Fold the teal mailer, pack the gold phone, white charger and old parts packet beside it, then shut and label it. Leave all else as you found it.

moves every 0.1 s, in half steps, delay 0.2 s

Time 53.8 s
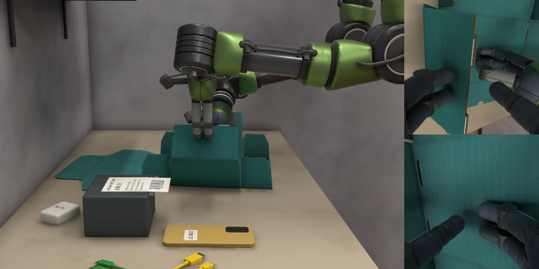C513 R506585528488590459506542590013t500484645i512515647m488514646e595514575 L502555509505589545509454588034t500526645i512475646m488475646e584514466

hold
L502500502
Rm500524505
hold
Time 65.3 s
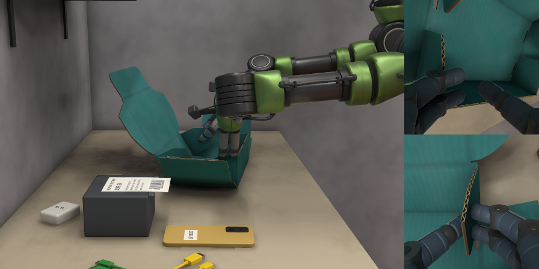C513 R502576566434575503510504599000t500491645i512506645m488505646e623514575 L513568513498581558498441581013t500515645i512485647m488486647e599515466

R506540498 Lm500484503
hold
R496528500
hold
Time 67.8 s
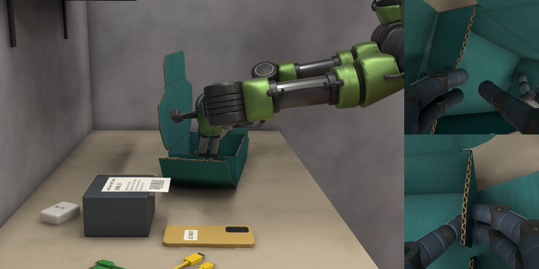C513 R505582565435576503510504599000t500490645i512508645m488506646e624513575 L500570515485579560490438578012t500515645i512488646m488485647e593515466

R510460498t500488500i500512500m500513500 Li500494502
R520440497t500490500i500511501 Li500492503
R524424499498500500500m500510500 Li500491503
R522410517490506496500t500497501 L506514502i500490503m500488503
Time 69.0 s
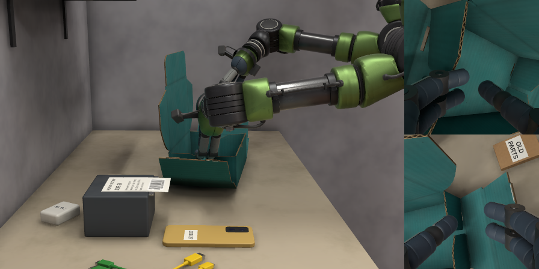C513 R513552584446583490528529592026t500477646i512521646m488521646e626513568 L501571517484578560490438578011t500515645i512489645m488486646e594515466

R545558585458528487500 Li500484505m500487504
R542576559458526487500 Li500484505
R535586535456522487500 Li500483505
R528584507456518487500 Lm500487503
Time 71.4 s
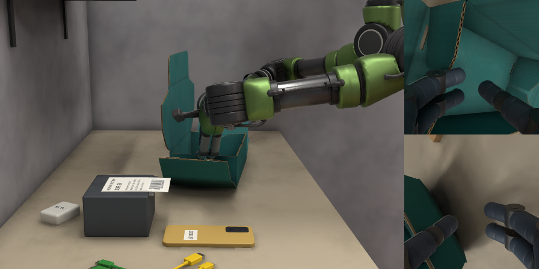C513 R524573599453579460555562556026t500477646i512521646m488521646e614514569 L501570517484578560490438578013t500515645i512485647m488486646e594515466

R481486459502460510500t500498500m500502500
R479482455502454512500t500497500i500503500m500503500
R479480451504454514500t500497500
R480478445504454514500t500497500i500502500
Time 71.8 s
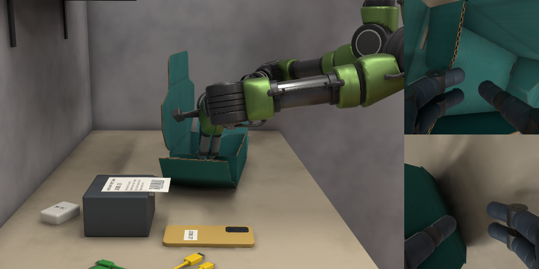C513 R522573593456577454544564564031t500476645i512523647m488523647e612515571 L501570517484578560490438578013t500515645i512485647m488486647e594515466

R478474435504462516500
R476476423503468518500 Li500483504
R477478413505474520500
R475484409507476522500t500498500i500501500m500501500
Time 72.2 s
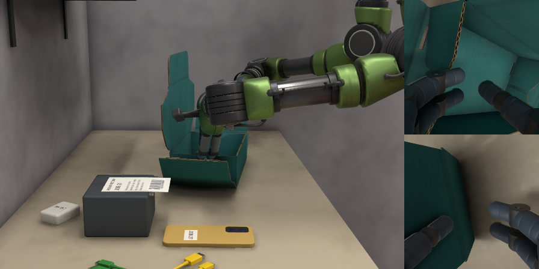C513 R519569584462574445522565573035t500473646i512525647m488525647e608515575 L501570517484578560490438578013t500515645i512485647m488485647e594515466

R477494411509476526500
R477502415511476526500t500495500i500503500m500504500
R482508431521482525500t500495500i500503500
R486510448531488521500t500493500i500504500m500504500
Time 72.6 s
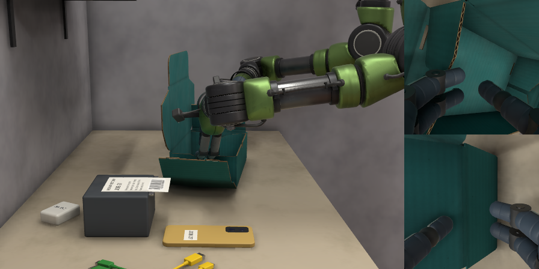C513 R515567570460572443504563577036t500473645i512526647m488526647e610515575 L501570517484578560490438578013t500515645i512485647m488486647e594515466

R491514462537500519500t500492501i500504500m500504500 Lm500486502
R495520472541510517500t500492501i500504500 Li500484503
R501528476544516515500
R503532482544520513500t500502500i500495500m500495500 Li500484504
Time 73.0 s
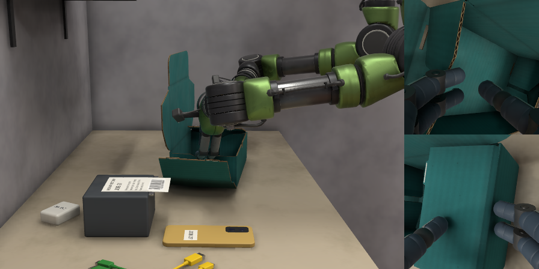C513 R513569562454575453492550587047t500466645i512530647m488530647e613515574 L501570517484578560490438578013t500515645i512485647m488486647e594515466

R504534486544524511500i500499500m500499500 Lm500485503
R506534490542526507500t500505500i500499500m500499500
R506534494542526503500t500505500i500501500
R504528496540526501500t500504499i500495499m500495499
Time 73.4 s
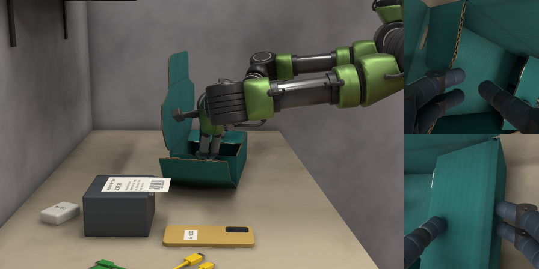C513 R513574560445580478500527596049t500465646i512532647m488531647e624513572 L501570517484578560490438578013t500515645i512485646m488486646e594515466

R502524500542524499500t500504499
R500518500542520497500t500504499i500493499m500494499 Lm500484504
R500514502540514495500t500504499m500495499
R498512502538506495500t500504500i500496500
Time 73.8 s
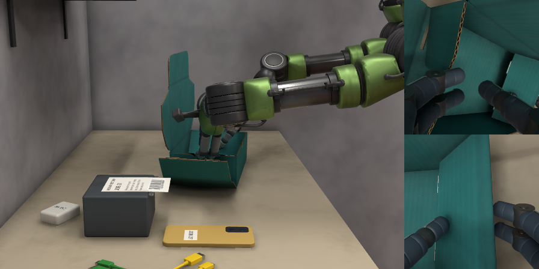C513 R514578560444582504514504599041t500470645i512528646m488528646e631512575 L501570517484578560490438578013t500515645i512485647m488486646e594515466

R498512504534502495500i500497500m500497500 Li500485504
R498510504530500495500t500503500i500497500m500497500
R498508504524500497500t500503500i500497500m500497500
R498508506518500497500t500503500i500497500m500497500
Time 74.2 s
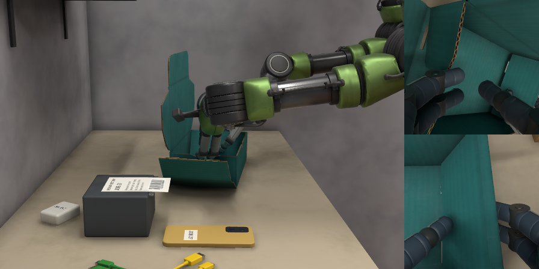C513 R514580561446581523517484597033t500474644i512524646m488524646e630512579 L501570517484578560490438578013t500515645i512485647m488486647e594515466

R500506508t500503500i500497500
R500504508t500503500i500497500m500497500 Li500486504
R500504508t500503500i500497500
Rm500498500
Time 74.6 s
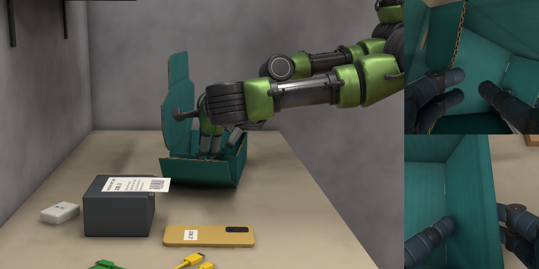C513 R514581562447579531517474595028t500476644i512521646m488521646e628513580 L501570517484578560490438578013t500515645i512485647m488486647e594515466

Rt500504500i500498500m500498500
Rt500504499
hold
Li500486504
R498500500 L498500500500500500500
hold
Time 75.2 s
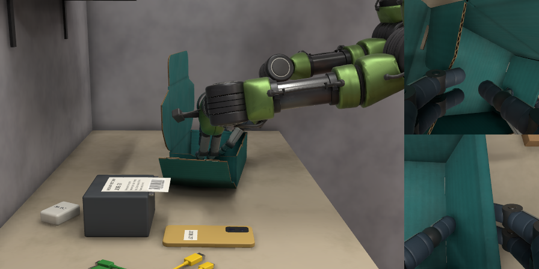C513 R514581563447579531517474595025t500476645i512518646m488518645e628513580 L501570517484578560490438578013t500515645i512485647m488486647e594515466

hold
Rt500505499i500498499m500499500 Lm500490501
Ri500497499m500498500 Li500490502m500493501
Rt500506499i500496499m500497500 L504512500m500495500
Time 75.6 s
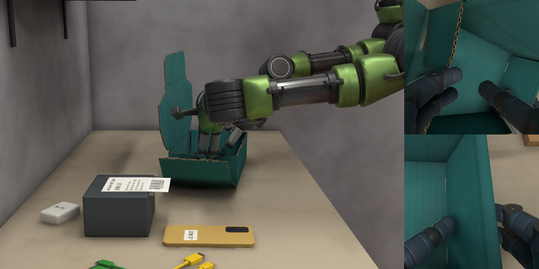C513 R514581563448579531517474595024t500477644i512519646m488517645e628513580 L500569517484578560490438578018t500515645i512482648m488479649e594515466

Rt500507499i500495499 L504520500i500491501m500496500
Rt500508498i500494498m500497499 L504526498i500492501m500498500
Rt500509498i500493498m500496499 Li500492502m500498501
Rt500510497i500492497m500495498
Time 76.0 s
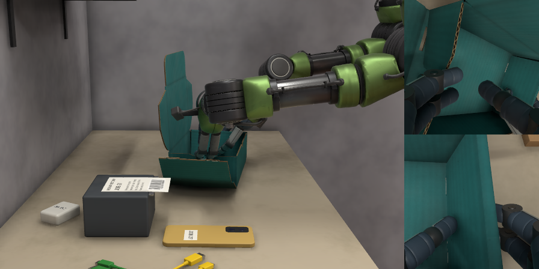C513 R514581563448579531517474595022t500478645i512518646m488515646e628513580 L501570517484578560491438578016t500515645i512484647m488481647e594515466

Rt500511497i500491497m500495498 L502518500m500493502
Rt500512496m500494498
Ri500490497
Rt500513496i500489497m500493498 Li500487504
R500500502496500500500t500514495i500489496 Li500486504m500490503
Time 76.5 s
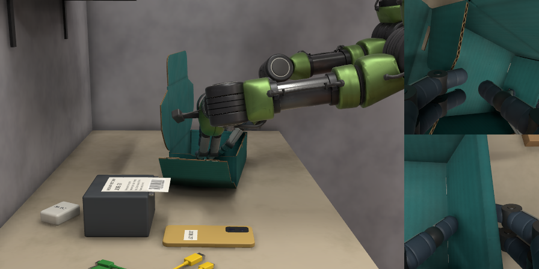C513 R514581563448579531517474595020t500478644i512518646m488515645e628513580 L501571517484578560490438578011t500515645i512487646m488488646e594515466

R502500508486500504500t500515495i500488496m500492497 Lm500489503
R502498512474500505500 Li500485504
R504496512464500507500t500516494i500487495m500491496 Lm500488503
R504494512458500509500t500518494
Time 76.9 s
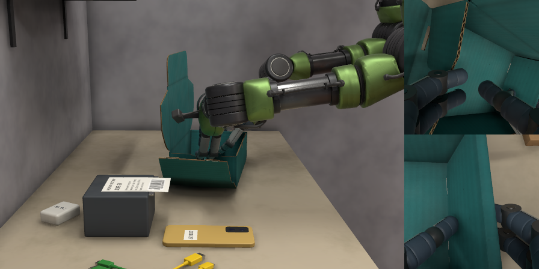C513 R514581563447580529517476596019t500479644i512517646m488514645e629512580 L501571517484578560490438578011t500515645i512488646m488488646e594515466

R502494510454500509500t500519493i500490496m500491497 Li500484505m500487503
R502492510450502510500t500519492
R500490508450502510500t500519492i500491497m500490497 Li500483505
R500490508450502510500t500519492i500490497m500489496 Lm500487503
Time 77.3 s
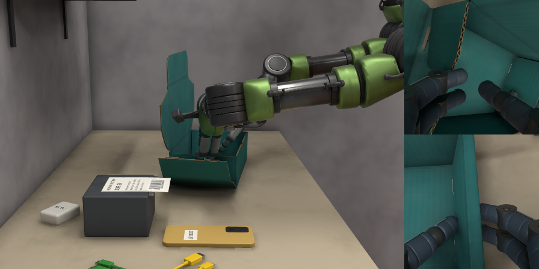C513 R515581564444582512517498598014t500481644i512512644m488511644e632512576 L501571517484578560490438578011t500515645i512488646m488488646e594515466

R500490508450500510500t500519491m500488495 Li500482504m500486503
R500490508450500512500t500519491i500491497m500487495
R500492508450500512500t500519491i500492497m500485494
R498492508456502511500t500519491 Li500482504
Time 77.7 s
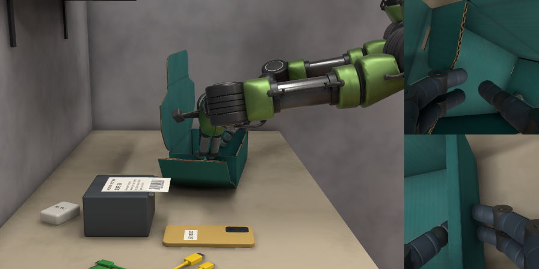C513 R515580565441580490517525595006t500485643i512508643m488510644e631512571 L501570517484578560490438578012t500515645i512487646m488487646e594515466

R498492506470502507500t500520490i500494498m500483494
Ri500495499 Lm500486503
Rt500522488i500497499m500485495
Li500482505m500486504
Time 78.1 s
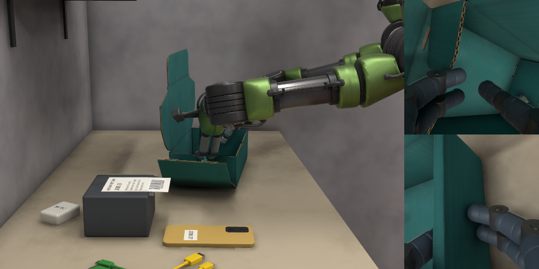C513 R515579565437573472515547587007t500484645i512505643m488512644e627513569 L501570517484578560490438578012t500515645i512486646m488486646e594515466

Rt500523488m500482493
hold
R498498500498502502500 L504514500m500486503
R498498498512504504500i500498499m500483494 L506502498i500482504
R498500496526506505500m500482493 L512490496
R500500494538506507500 L528478491
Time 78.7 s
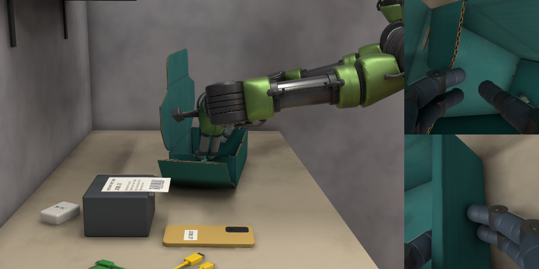C513 R515579565437572472515548587008t500484645i512505643m488512644e627513569 L501570517484578560490438578013t500515645i512485647m488485647e594515466

R500500492544506507500 L542472491i500499500m500499500
R504500492546504509500 L546470505504506504500t500493497i500515495m500512496
R504500494546504509500t500519490i500494498m500481492 L539472529504512510500t500485494i500525492m500522493
R504502494546502509500i500491497m500480492 L526478561506518514500t500478489i500527490m500525490
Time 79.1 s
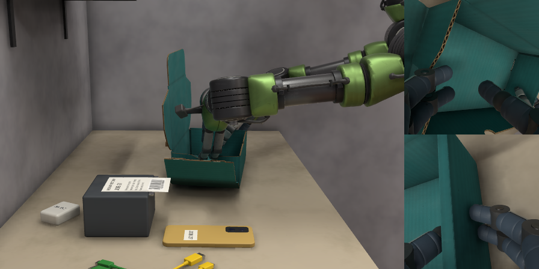C513 R514580565435575487517531594005t500487643i512507644m488512644e632512570 L503568516484579560490438578025t500515645i512472650m488476649e598515466

R502502496542502507500 L511484586505522518500m500518492
R500500496530502505500 L501488610507524522500t500510505i500495503m500494503
Rt500515493i500491497m500484493 L492492626509526524500m500493504
R500498498506500502500t500511495i500494498m500487495 L488494636509528526500
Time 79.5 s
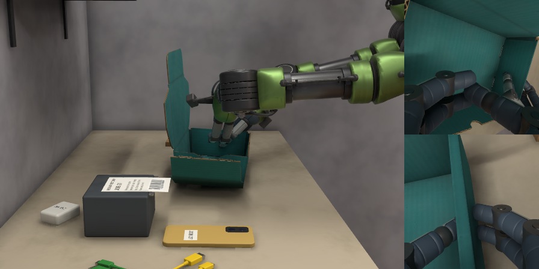C513 R515580564432573507518507598004t500489642i512509645m488510645e636510575 L508564523484576563501436577000t500501639i512496643m488496643e601515466

L488496640509528524500
Ri500493497 L488498636507526524500t500501501
L488498626507524522500
L489500608505520520500
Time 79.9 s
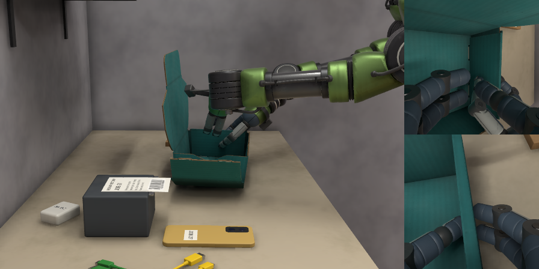C513 R514580564431571513518500598004t500488642i512509645m488510645e637510577 L506563544484571568521435573006t500512645i512490646m488490646e592515468

L491500586506516516500
L496500554504510510500
hold
hold
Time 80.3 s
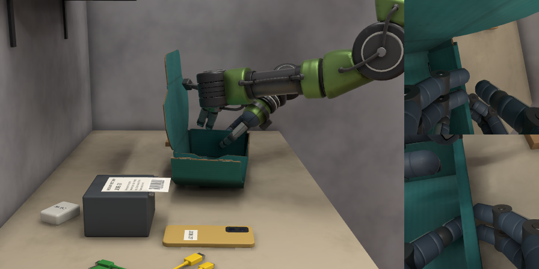C513 R514580564431571512518500598004t500488642i512509645m488510645e637510577 L504563563484567572536436567006t500512645i512489646m488489646e581513474

hold
hold
hold
hold
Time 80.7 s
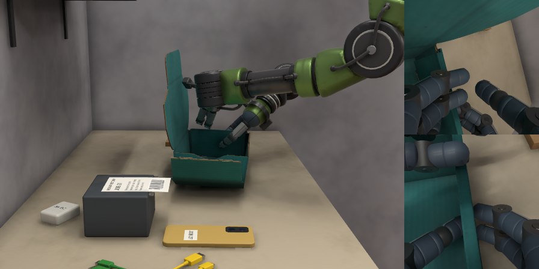C513 R514580564431571512518500598004t500488642i512509645m488510645e637510577 L504563566485566573539436566006t500512645i512489646m488489646e579513475

R504498500 L500498496
Rt500511496i500492497m500486494
L500498496
R502498498
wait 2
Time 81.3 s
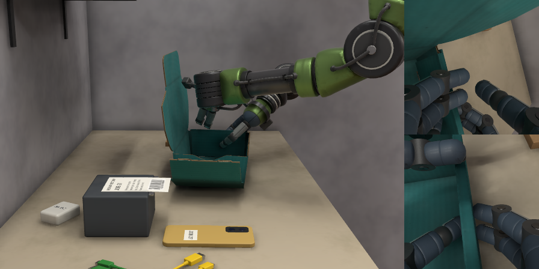C513 R515580564431571512518500598004t500488643i512509645m488510645e637510577 L504563566485566573539436566006t500512645i512489646m488489646e579513475

hold
L482498497500492500500
L466498497500486500500
L468498497500486500500
L480500497
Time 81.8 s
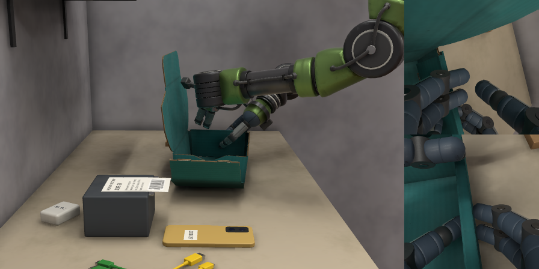C513 R515580564431571512518500598004t500488643i512509645m488510645e637510577 L502563566483566573538436567006t500512645i512489646m488489646e579513475

hold
hold
hold
hold
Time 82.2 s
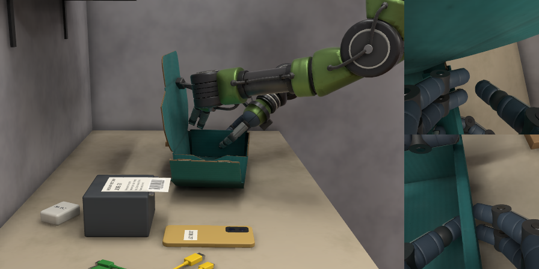C513 R515580564431571512518500598004t500488643i512509645m488510645e637510577 L498563565480566572534436569006t500512645i512489646m488489646e578512476

L524500499500500502500
L542502499
L542512497498498502500
L526520499496498502500
Ri500491496m500485493 L512528496494496502500
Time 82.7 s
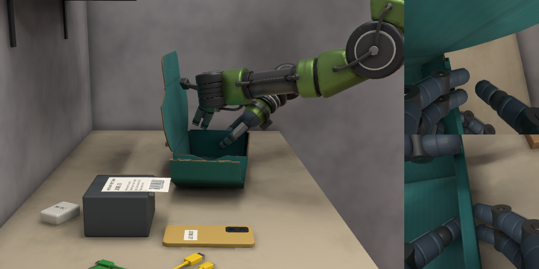C513 R515580564431571512518500598004t500488643i512509645m488510645e637510577 L502563565479566572535436569006t500512645i512489646m488489646e580513475

L504530498492496502500
Rt500513495i500490496 L502532496492496500500m500498501
Rt500511496i500492497m500488495 L504532496492498500500m500495502
Rt500503499i500497499m500496499 L506532498492498500500m500490504
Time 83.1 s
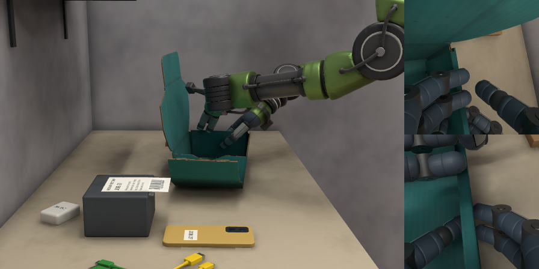C513 R515580564431571512518500598004t500488643i512509646m488509645e637510577 L504567565477568569534439571003t500512645i512489646m488495644e583513474

Rt500499500i500501500m500501500 L508530498492498500500m500485506
Rt500497500i500501500m500502500 L508528498m500481509
Rt500496500i500502499m500502499 L508526498m500477510
Rt500495500i500502499m500503499 L506524498m500474511
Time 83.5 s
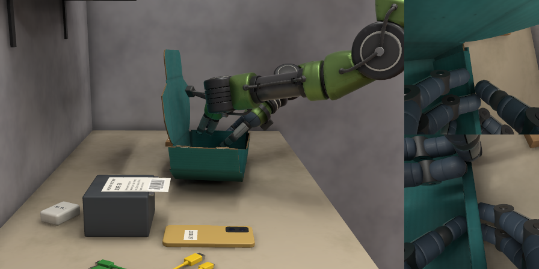C513 R515580564431571512518500598007t500487643i512512647m488512646e637510577 L503569564476571567533441574000t500512646i512489646m488503639e582513474

Rt500493501i500509499m500509500 L508526498m500470513
Rt500493502i500510500m500510501 L508524498m500465514
Ri500510500m500507501 Lm500462514
Rt500497501i500504500 L504504500500502500500m500497500
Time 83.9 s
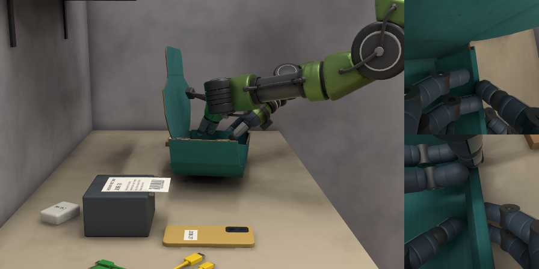C513 R515580564431571512518500598019t500481644i512518646m488518646e637510577 L504571564476571566533442574005t500514646i512489646m488494644e582513474

Rt500498500i500500501 L504496500t500495499m500513496
Ri500498500 L504494500502502500500m500517495
R502498500t500499500 Lt500495499
Ri500499500
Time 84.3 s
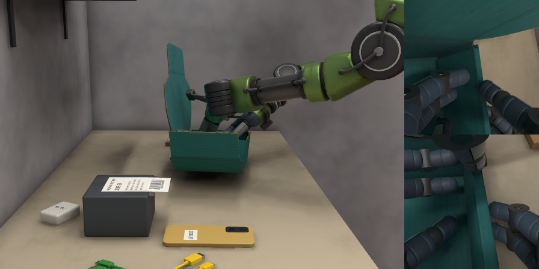C513 R515580564431571512518500598029t500477645i512524647m488522646e637510577 L504571564476571567533441574012t500514646i512489646m488481649e582513474

hold
Lm500501500
hold
Lt500501500
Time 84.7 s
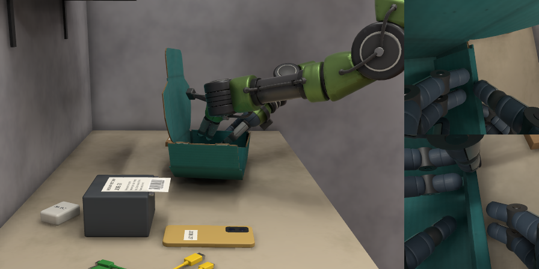C513 R515580564431571512518500598029t500477645i512523647m488523646e637510577 L504570564476570567533441573005t500510645i512489646m488488647e582513474

hold
L502496500t500502500
L502486500t500502501
Rt500508500i500492500m500492500 L502474500t500502501
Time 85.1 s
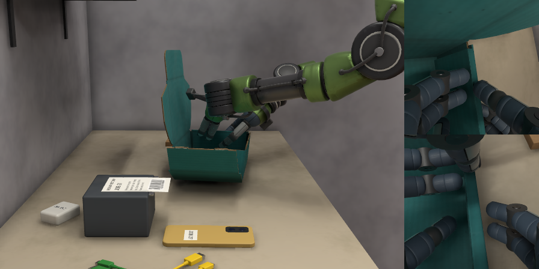C513 R515580564431571512518500598029t500477645i512523647m488522646e637510577 L504571564476570567533441573005t500510645i512489646m488488647e582513474

Rt500502500i500498500m500499500 L502464498
Rt500510497i500492498m500492498 L502462500504502498500
Rt500504500i500495500m500495500 L502464504510504498500
Rm500496500 L502472508512506498500
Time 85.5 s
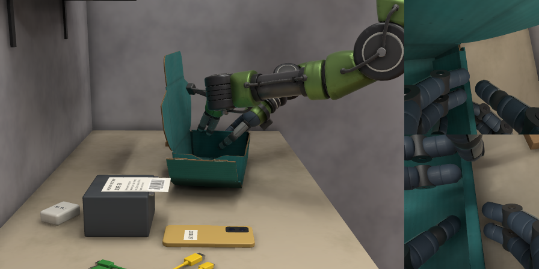C513 R515580564431571512518500598021t500481645i512519647m488519646e637510577 L504567564477570567534441573007t500512646i512489646m488488647e583514474

Rt500501502i500497501m500497501 L502482506
Rt500501500i500498500m500499500 L502490504506502500500
Rt500510496i500492497m500492497 L502496500
Rt500518491i500486494m500486494
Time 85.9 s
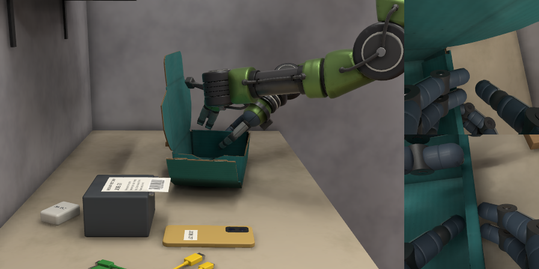C513 R515580564431571512518500598012t500485645i512514647m488515646e637510577 L504563565479567571535437569007t500512646i512489646m488488647e583513474

Rt500516492i500487494
Rt500510496i500491497m500492497
Rm500492497
Ri500491497m500491497
hold
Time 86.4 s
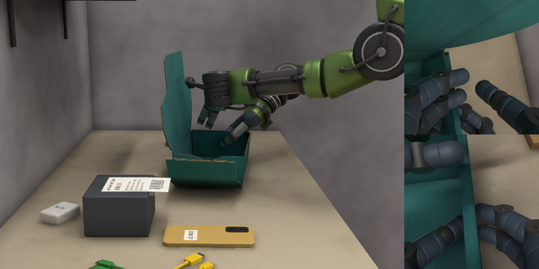C513 R515580564431571512518500598004t500489643i512511645m488511645e637510577 L504562565479566572535436569007t500512646i512489646m488488647e583513474

hold
Rt500509496m500492497
Rt500508497i500493497m500493498 L504500500500502500500
L508512502498504500500
Rm500494498 L510524504496508500500
Rt500507497i500494498 L510532502494506500500
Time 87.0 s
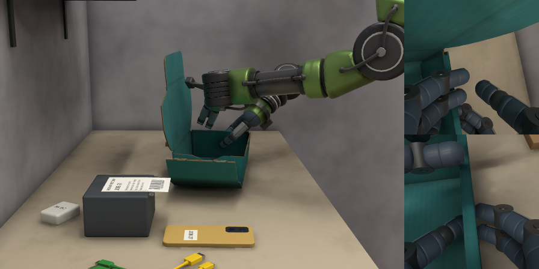C513 R515580564431571512518500598005t500489644i512511646m488511645e637510577 L504562565479566572535436569007t500512646i512489646m488488647e583513474

L506532500492502500500
L504530498492498500500
Rt500506498m500495498 L506532498492498500500
L508532498492498500500m500493503
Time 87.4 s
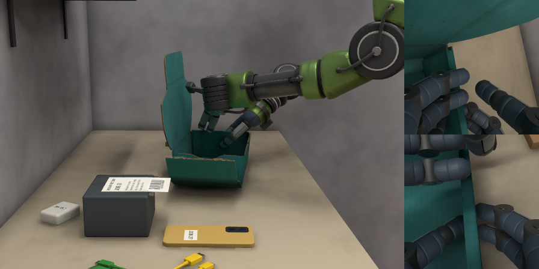C513 R515580564431571512518500598005t500489644i512511646m488511646e637510577 L505566566481568571537438569005t500512646i512489646m488492645e581513475

Rt500505498m500494498 L510532498492498500500m500488505
Ri500492497 L508530498m500483508
Rt500503499 L508528498m500479510
Rt500502499 Lm500476511
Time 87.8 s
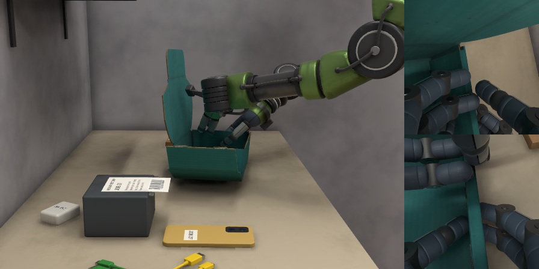C513 R515580565431571513518500598005t500490644i512513647m488512646e637510576 L504569565479570568536441572000t500512646i512490646m488502639e581513475

L510524496m500471512
L510524498m500468513
Lm500464513
Lm500461514
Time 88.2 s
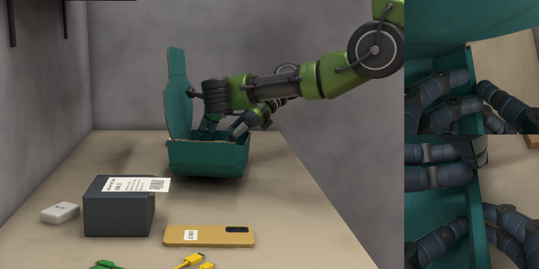C513 R515580565431571513518500598006t500490644i512513647m488513646e637510576 L504570565479571567536441573000t500513646i512489646m488504638e581513475

Lm500457514
Lm500454514
Lm500451514
Lm500449513
Lm500448513
Lm500446512
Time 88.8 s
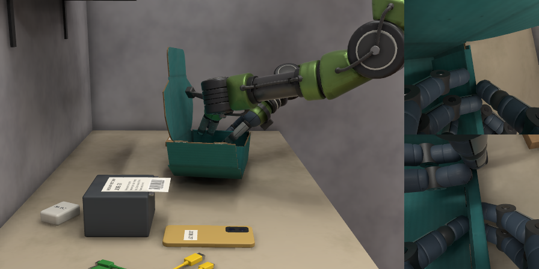C513 R515580565431571513518500598006t500490644i512513647m488513646e637510576 L504570565479571568536441572000t500513646i512489646m488503639e581513475

Ri500491496 L508520500498500500500m500445512
L508512502500502500500m500444511
L508504502502502500500m500444511
Rt500502499i500494497m500495498 L508498504502502500500m500446510
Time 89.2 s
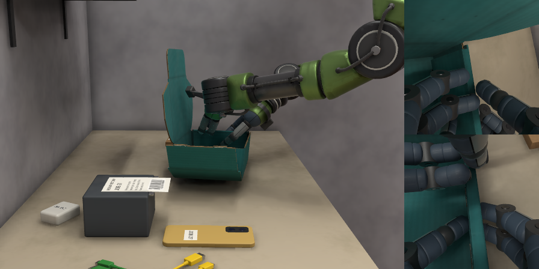C513 R515580565431571513518500598006t500490644i512513647m488512646e637510576 L504569565480571568536441572001t500513646i512489646m488501639e581513475

Rt500501500i500498500m500499500 L504490504504502500500m500449509
Rt500500499i500502501m500501500 L502482504
R500496500t500499500i500504501m500503500 L500470500
R500492500t500497500i500504500m500504500 L498458492502500500500t500505499i500494500m500457501
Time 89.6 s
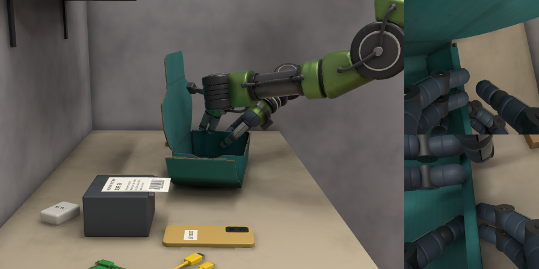C513 R515580564431571512518500598006t500488644i512512646m488512646e637510577 L506566565481569569536439571007t500513646i512489646m488488645e582513474

R500484500t500496500i500505500m500505500 L497446468502498500500t500509500i500490500m500490498
R502474500t500491501i500508500m500507500 L500440438502496498500m500522497
R502460498t500492501m500506500 L501448406500494496500m500530497
R504448498t500493501m500505500 L502454382500492494500m500523497
